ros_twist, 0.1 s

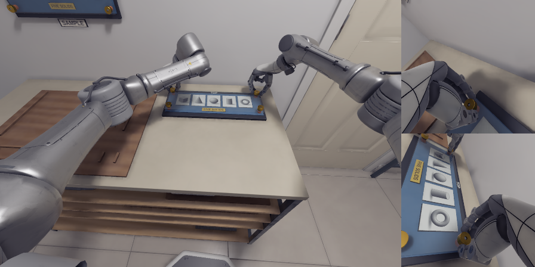R 826 -175 48, 0 1 -100, 49 87 1, 20, tips 15 32 134, 26 69 135, 6 67 135, -11 44 71. L 807 209 48, 1 -1 -100, -30 -95 1, 20, tips 16 -33 135, 26 -68 136, 7 -70 136, -11 -43 71. Base. Camera 136 8 508, 66 7 -75, 11 -99 0

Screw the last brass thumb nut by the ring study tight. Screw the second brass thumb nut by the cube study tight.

right_twist: {linear: {x: 0.000, y: 0.000, z: 0.000}, angular: {x: -0.03, y: -0.01, z: -0.89}}
right_gripper: {position: 0.019}
right_thumb: {thumb_x: 0.000, thumb_y: 0.000, thumb_z: 0.000}
right_index: {index_x: -0.005, index_y: -0.016, index_z: 0.000}
right_middle: {middle_x: 0.000, middle_y: 0.000, middle_z: 0.000}
right_ring: {ring_x: 0.000, ring_y: 0.000, ring_z: 0.000}
left_twist: {linear: {x: 0.000, y: 0.000, z: 0.000}, angular: {x: -0.01, y: 0.01, z: -0.90}}
left_gripper: {position: 0.003}
left_thumb: {thumb_x: 0.005, thumb_y: -0.058, thumb_z: -0.020}
left_index: {index_x: -0.004, index_y: 0.029, index_z: -0.005}
left_middle: {middle_x: -0.004, middle_y: 0.028, middle_z: -0.008}
left_ring: {ring_x: 0.000, ring_y: 0.000, ring_z: -0.015}
cmd_vel: {linear: {x: 0.000, y: 0.000}, angular: {z: 0.00}}
